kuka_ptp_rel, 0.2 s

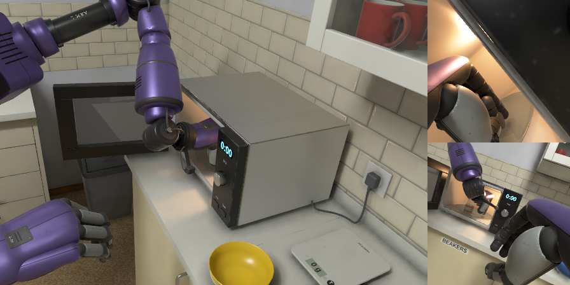R joints 72 44 -83 136 -152 35 -114, 529 76 57, 7 60 -80, 56 64 53, 29, tips 26 54 217, 36 109 219, 7 110 219, -21 110 213, -48 114 191. L joints -50 135 25 122 29 -92 136, 779 635 23, 38 46 -80, -55 -59 -59, 0, tips 37 -77 140, 30 -84 218, 10 -76 130, -17 -70 116, -39 -68 105. Torso joints 412. Camera 962 -443 693, -23 84 -49, 95 30 8

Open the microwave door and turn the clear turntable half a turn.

R: PTP_REL {A1 0.00, A2 -0.03, A3 0.00, A4 0.01, A5 -0.02, A6 0.05, A7 0.01}
R: GRIP(28.7)
L: PTP_REL {A1 -0.76, A2 0.06, A3 0.02, A4 -0.21, A5 -0.40, A6 -0.09, A7 0.47}
